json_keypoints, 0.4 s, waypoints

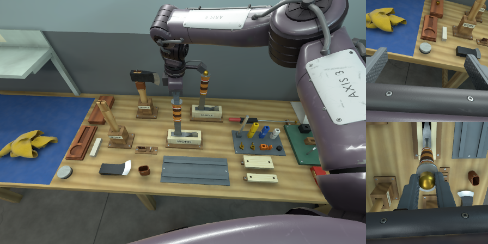R 592 -96 301, 0 0 -100, -98 20 0, 22. L 265 542 304, 88 -24 -42, -22 -97 10, 110. Base. Head -13 52. Camera 128 -13 760, 60 -14 -79, -22 -97 0
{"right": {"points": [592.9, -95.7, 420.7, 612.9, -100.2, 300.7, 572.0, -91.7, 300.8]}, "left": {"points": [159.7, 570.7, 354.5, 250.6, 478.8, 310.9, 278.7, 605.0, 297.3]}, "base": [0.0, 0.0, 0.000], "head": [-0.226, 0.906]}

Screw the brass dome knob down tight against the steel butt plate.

{"right": {"points": [592.8, -96.6, 421.1, 600.6, -102.3, 301.0, 583.6, -91.7, 301.1]}, "left": {"points": [159.7, 570.4, 354.4, 250.7, 478.6, 310.9, 278.9, 604.8, 297.5]}, "base": [-0.3, 0.0, 0.000]}
